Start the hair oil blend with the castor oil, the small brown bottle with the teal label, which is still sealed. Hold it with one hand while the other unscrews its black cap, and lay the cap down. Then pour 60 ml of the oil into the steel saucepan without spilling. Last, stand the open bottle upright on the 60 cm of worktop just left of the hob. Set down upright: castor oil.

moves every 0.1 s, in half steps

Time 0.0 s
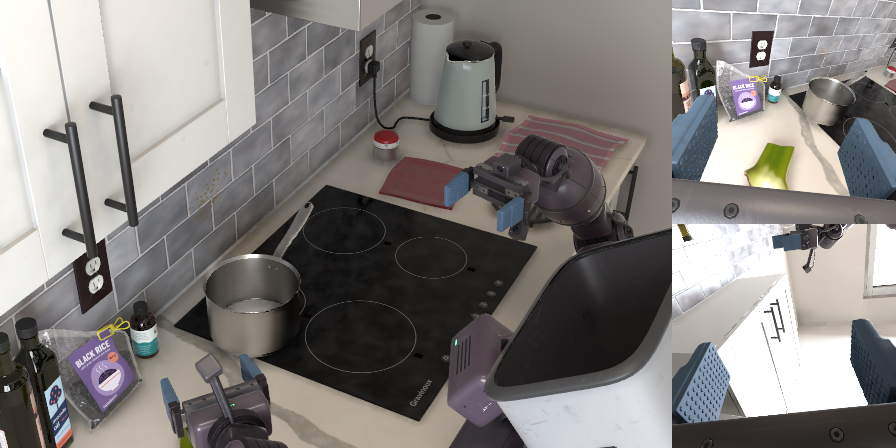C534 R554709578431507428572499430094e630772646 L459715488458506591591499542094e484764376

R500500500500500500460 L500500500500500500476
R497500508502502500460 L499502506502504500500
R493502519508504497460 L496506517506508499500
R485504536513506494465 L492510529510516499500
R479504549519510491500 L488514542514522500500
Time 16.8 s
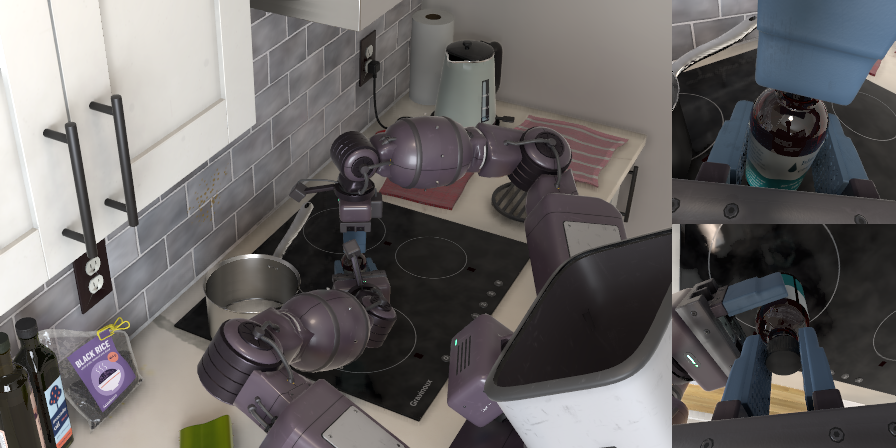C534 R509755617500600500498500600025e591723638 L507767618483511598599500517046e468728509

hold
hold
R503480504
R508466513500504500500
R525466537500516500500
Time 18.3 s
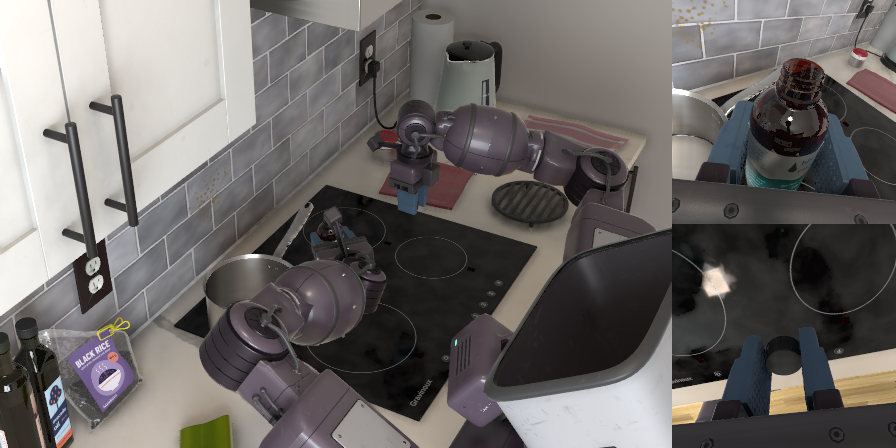C534 R539762661500600500558500581025e620736643 L494749618467511594594496534046e470717504

R559538589500538500500 L417486498501474480500
R559538589500538500500 L413506498501476478500
R559536587500536500500 L413512498501476476500
R561534586502536500500e525512494 L417510498501476476500
R561534586500536500500e520504495 L421510497503476475500
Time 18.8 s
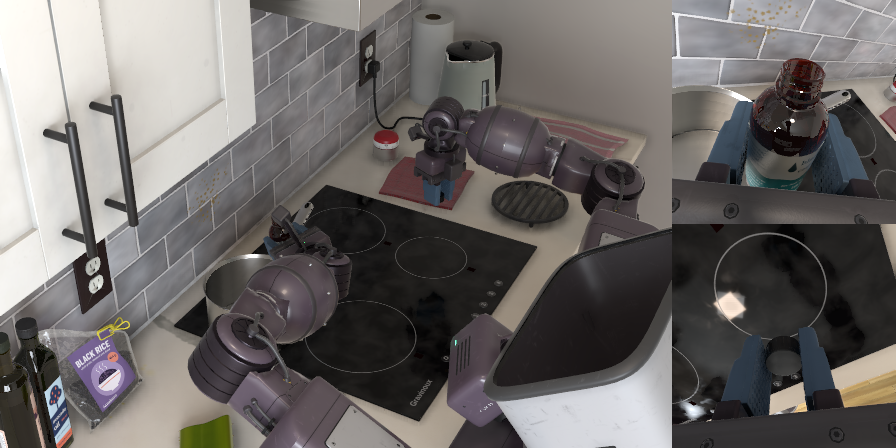C534 R555772683500600500581500558025e629742643 L473751617451519585582478553046e467719500

R559538587500538500500 L429510498503478475500
R559538587500538500500 L445512500502482471500
R561538586502536500500 L472506500504490471500
R559536587502536500500 L494502501506496471500
R556540583502534500500 L504502499507498475500
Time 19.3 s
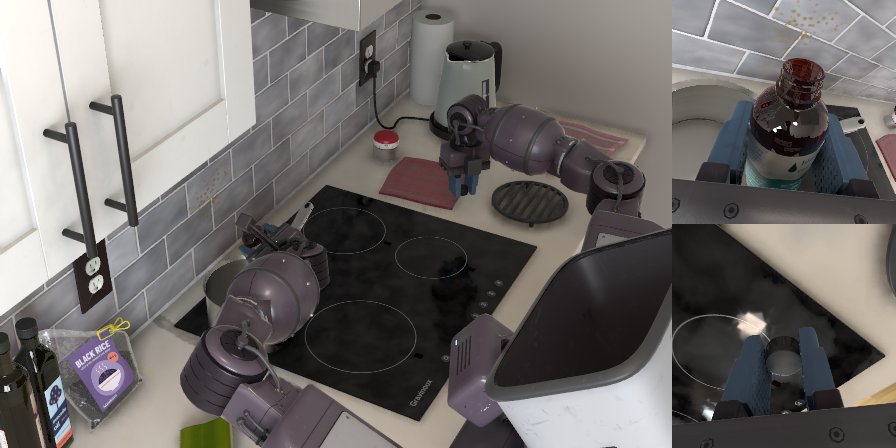C534 R570781705500600500596500529025e630743643 L464753617448529580568457559046e464723499

R549546576500532500500 L506502503505498477500
R536556556500522500500 L506502503504500483500
R521560531500512500500 L508498501502500488500
R510556513
R505546505 L502498500502500498500
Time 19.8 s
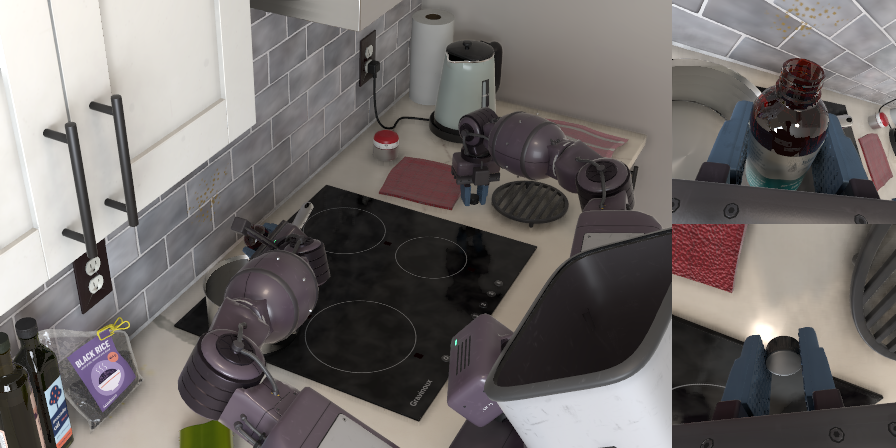C534 R577795715500600500599500516025e626742644 L465753617451533581562448559046e463725498

R503532504 L500500500
R500522502
R500518502
R500518502
R500516502
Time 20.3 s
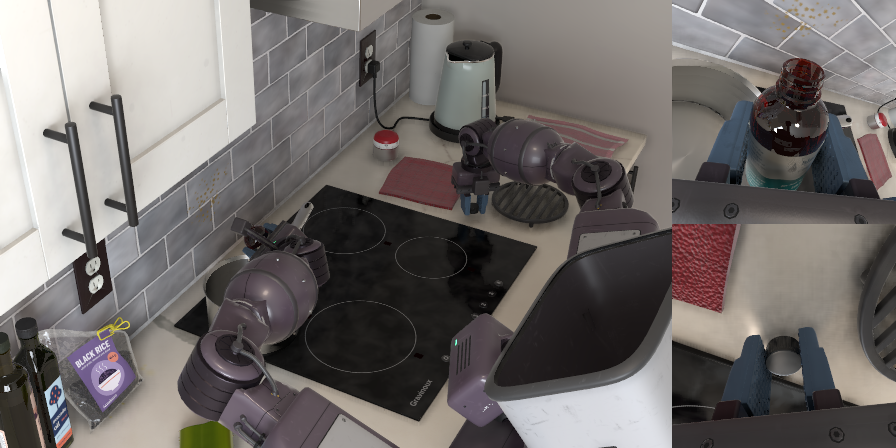C534 R577800716500600500599500516025e625743644 L465753617451533581562448558046e463725498

R500516500
R502516500
R502516502
R502510502
hold
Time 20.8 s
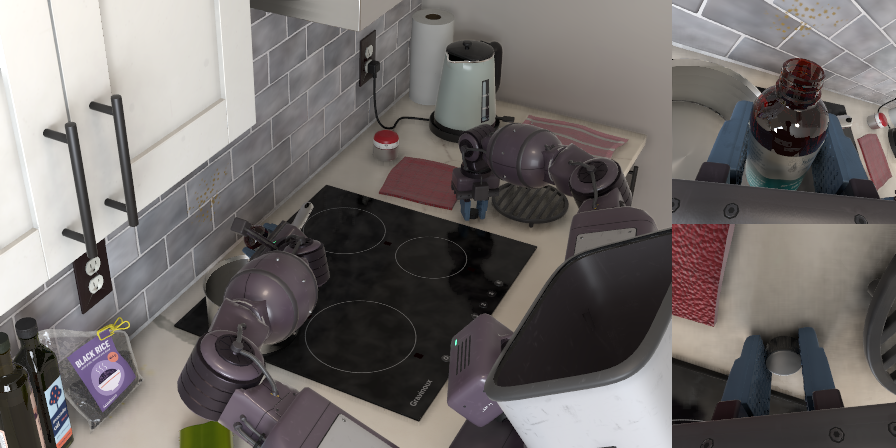C534 R577804716500600500599500516025e624743644 L465753617451533581562448558046e463725498

hold
hold
R498502500
R498506500
R500508500
R500500500
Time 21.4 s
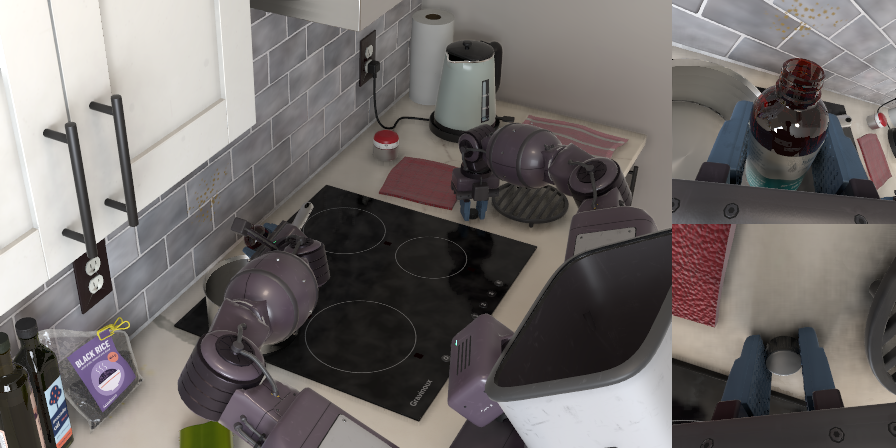C534 R577804716500600500599500516025e623742644 L465753617451532581562448558046e463725498

hold
R500500500
hold
hold
hold
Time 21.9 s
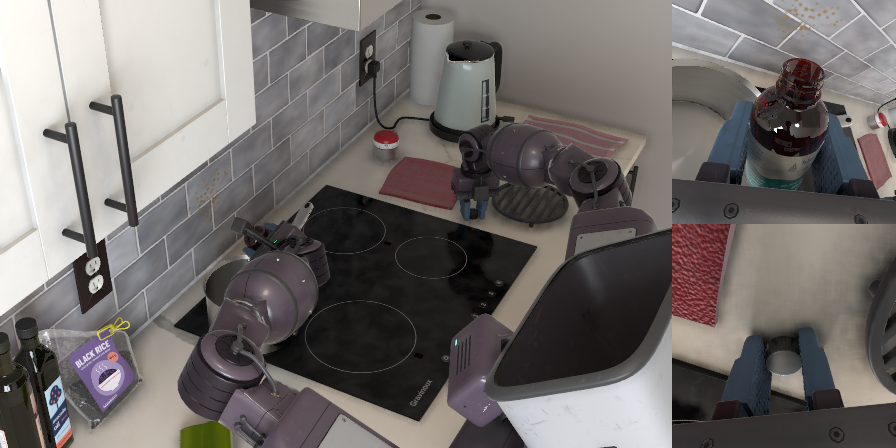C534 R577804716500600500599500516025e624743644 L465753617451532581562448558046e463725498

R500500500500500500521 L504500499503500492500
L508502501505500481500
L510504503506500471500
R500498500 L513506504507500465500
R500482500 L515508504509500462500
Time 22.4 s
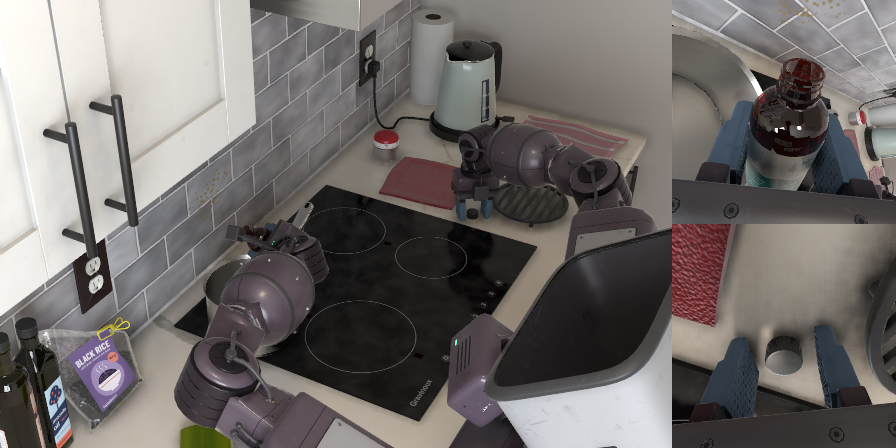C534 R577804716500600500599500516046e624743644 L467754618459538583550433555046e461728498

R502462502502500500500 L514508502509500462500
R503440508508502501500 L512508502509500462500
R506430515514502502500 L510510501509500462500
R510434525525502503500 L508514501509500460500
R513448533533504503500 L506514501509500460500
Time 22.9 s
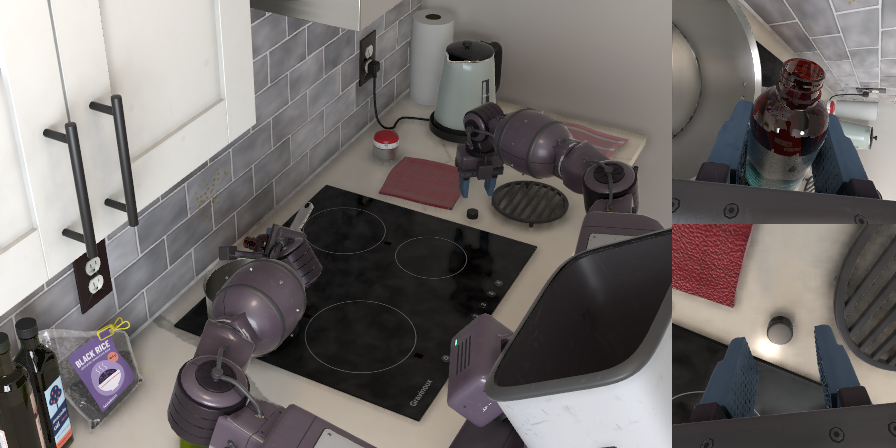C534 R579789719499599512599499515046e628743643 L470758618472543586524417550046e458735496

R513458538537506505500 L506514503509500462500
R515460538537506507500 L508512501511500462500e489528491
R515458538537504507500 L506514501511500462500e489530491
R515458536537504505500 L504514499509500462500
R513460537537506505500 L502512502509500462500
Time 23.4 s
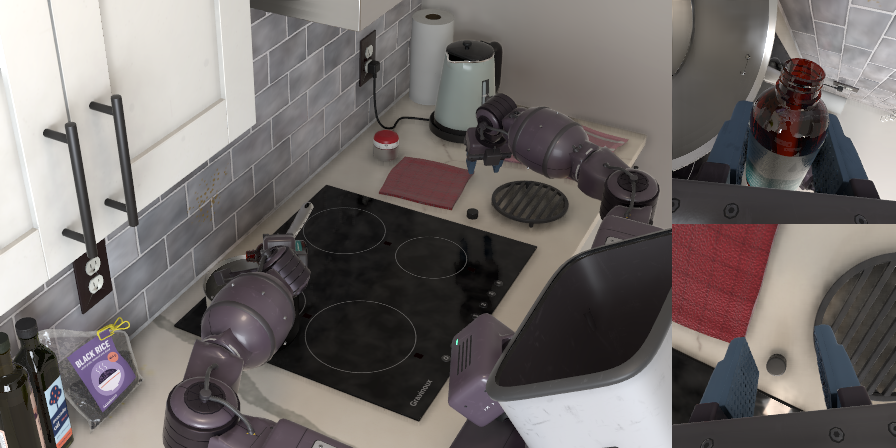C534 R583779729495590543599500510046e637747641 L471761619487542590495409542046e455743495

R513462537535506505500 L500508500509500462500
R512464531531504504500 L502500500509500464500
R514470526525504505500 L502492498508500469500
R509478519519502503500 L500492500507502475500
R506486513514502502500 L498494500503500481500
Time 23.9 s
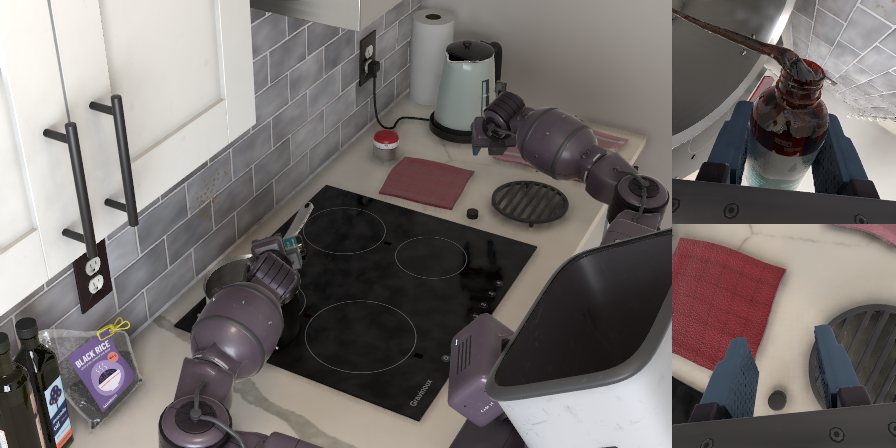C534 R585771736494578562600502507046e641749640 L471761619498538592471411536046e453749493

R503492508 L498496500503500490500
hold
hold
hold
hold
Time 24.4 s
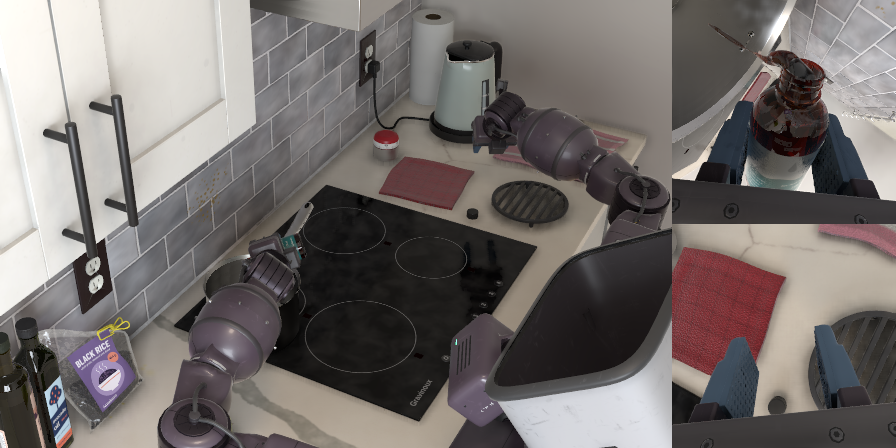C534 R586771736494577564600502507046e641749640 L471761619499538593468412535046e452750492

hold
hold
hold
hold
hold
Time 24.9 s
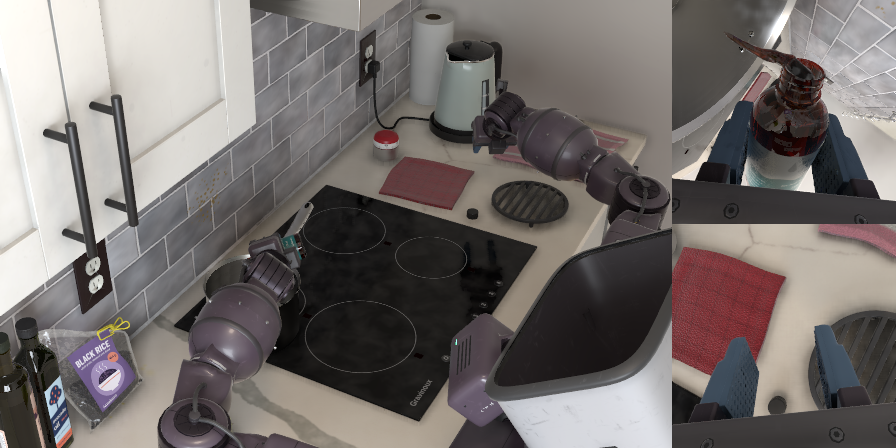C534 R586771736494577564600502507046e641749640 L471761619499538593468412535046e453750492

hold
hold
hold
hold
hold
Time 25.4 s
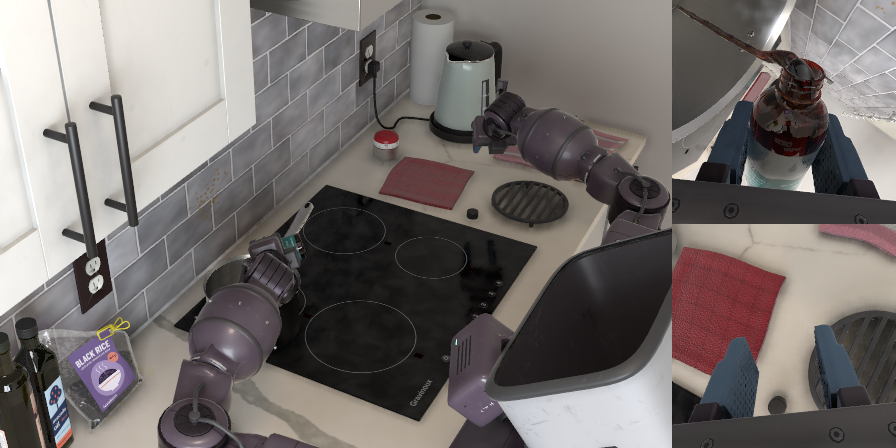C534 R586771736494577564600502507046e641749640 L471761619499538593468412535046e453750492

hold
hold
hold
hold
hold
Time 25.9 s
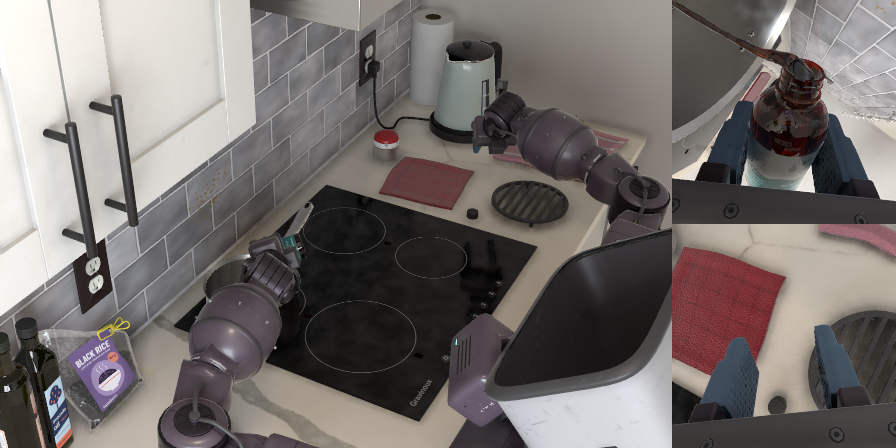C534 R586771736494577564600502507046e641749640 L471761619499538593468412535046e453750492

hold
hold
hold
hold
hold
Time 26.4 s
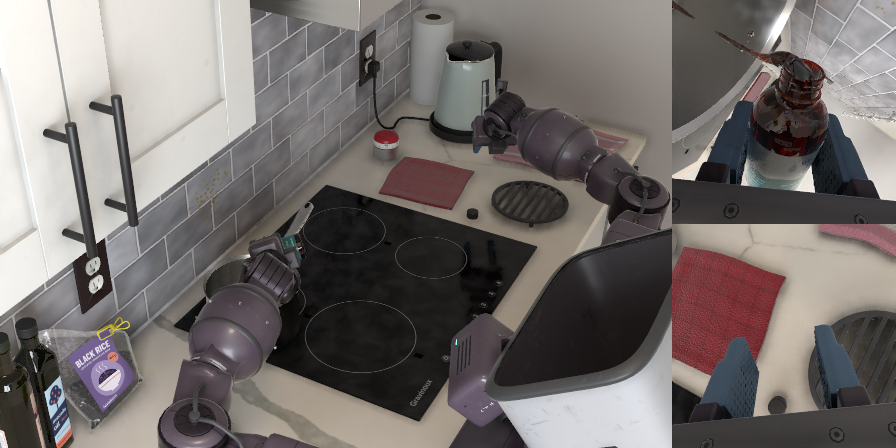C534 R586771736494577564600502507046e641749640 L471761619499538593468412535046e453750492

hold
hold
hold
hold
hold
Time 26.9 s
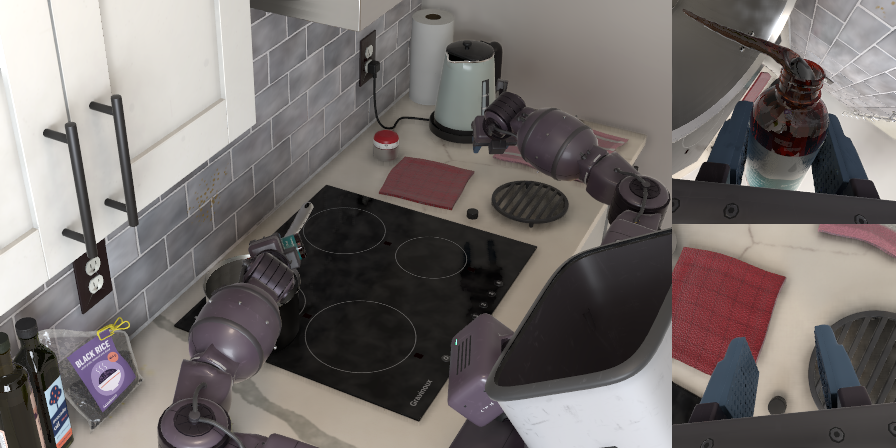C534 R586771736494577564600502507046e641749640 L471761619499538593468412535046e453750492

hold
hold
hold
hold
hold
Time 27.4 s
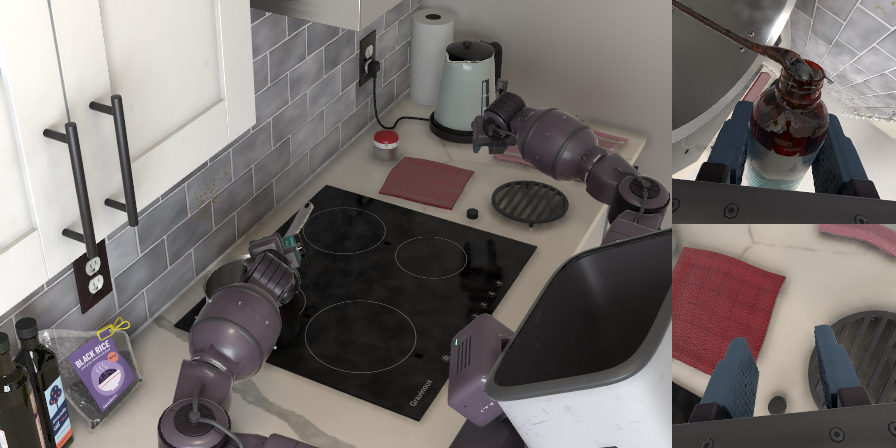C534 R586771736494577564600502507046e641749640 L471761619499538593468412535046e453750492

hold
hold
hold
hold
hold
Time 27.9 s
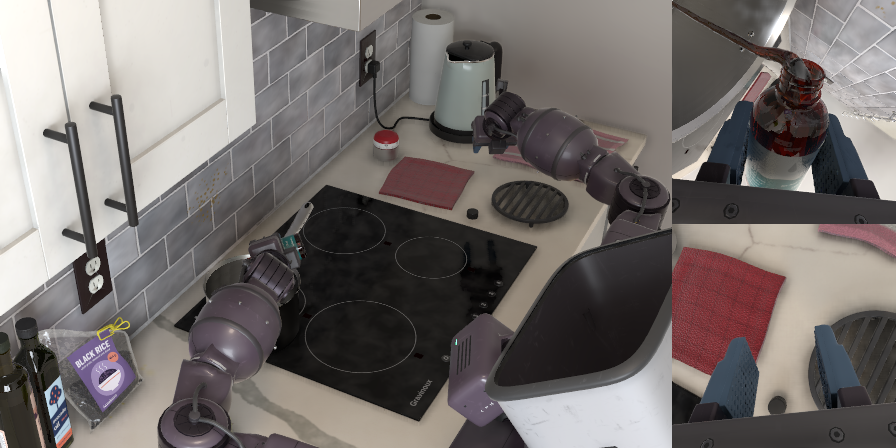C534 R586771736494577564600502507046e641749640 L471761619499538593468412535046e453750492

hold
hold
hold
hold
hold
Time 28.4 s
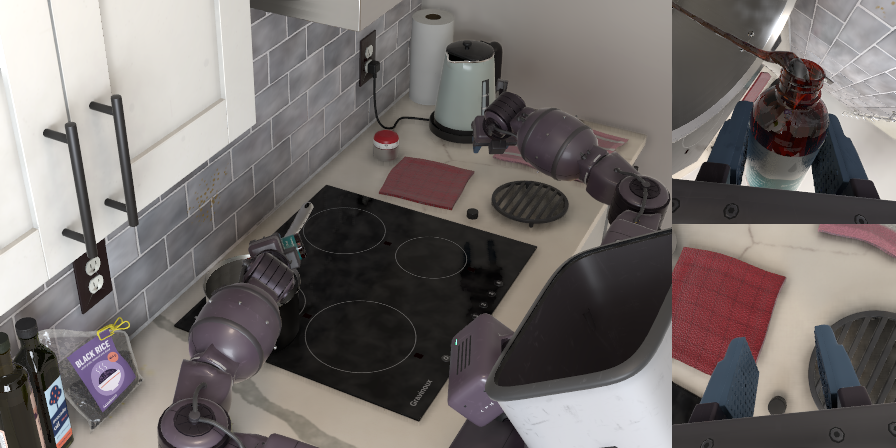C534 R586771736494577564600502507046e641749640 L471761619499538593468412535046e453750492

hold
hold
hold
hold
hold
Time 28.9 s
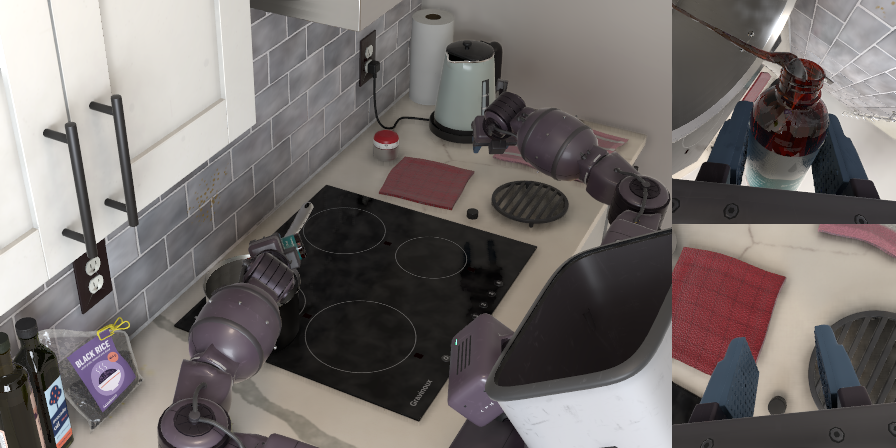C534 R586771736494577564600502507046e641749640 L471761619499538593468412535046e453750492

hold
hold
hold
hold
L500500500500500502500
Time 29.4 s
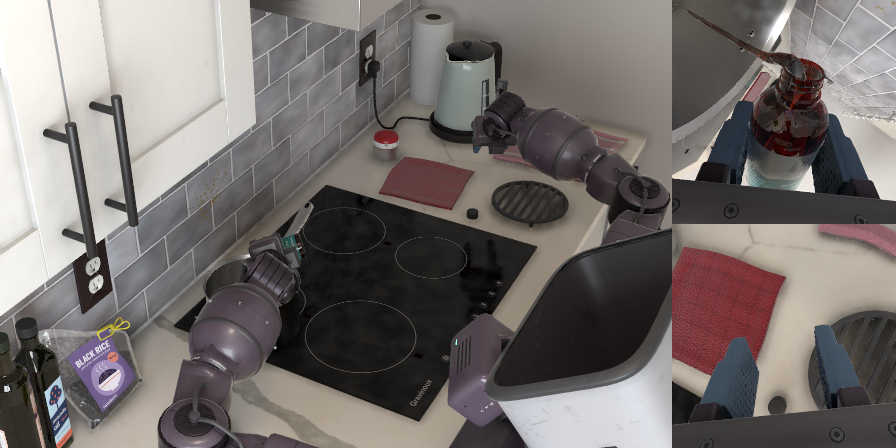C534 R586771736494577564600502507046e641749640 L471761619499538593468412535046e453750492

L502502500497500508500
L502506500496500515500
L502506500495500523500
L502506500492500531500
L500500500491500538500
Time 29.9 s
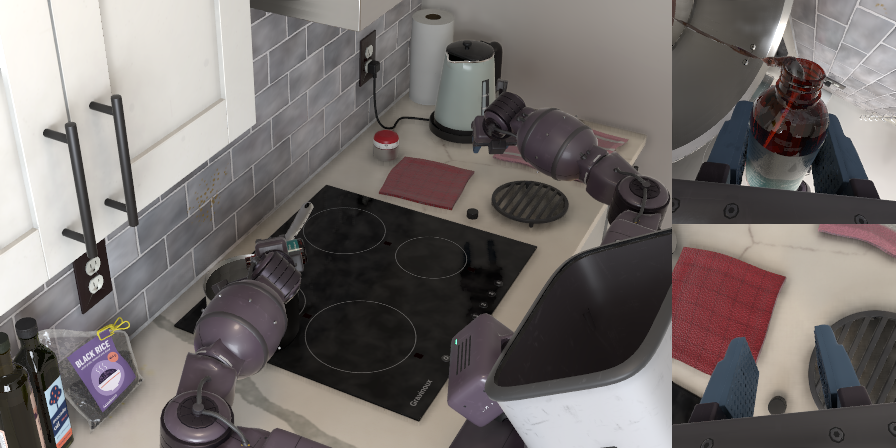C534 R585771736494577564600502507046e641749640 L471762619491541591485409540046e453748493

L500492500491500540500
L498486498491500540500
L496484499489500540500
L496484499489500540500
L494484499491500540500
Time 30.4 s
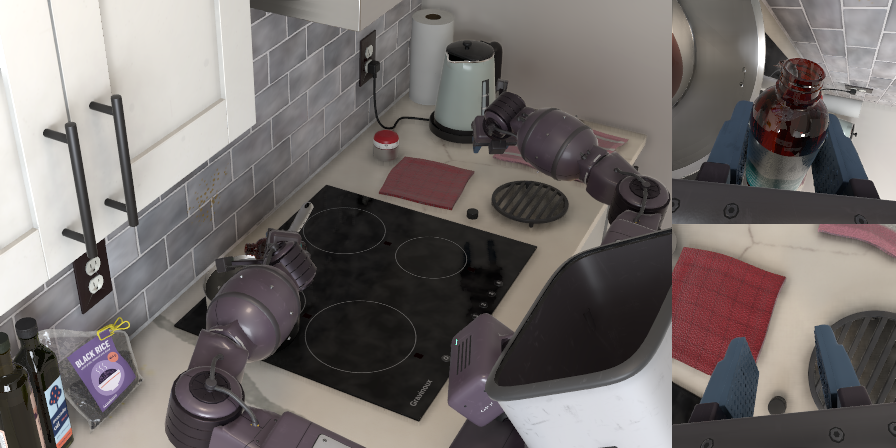C534 R586771736494577564600502507046e641749640 L471758619477543587516413547046e456739496

L492484497491500540500e515460506
L490484497491500540500
L490486497491500540500
L490488497491500540500
L488490498491500540500
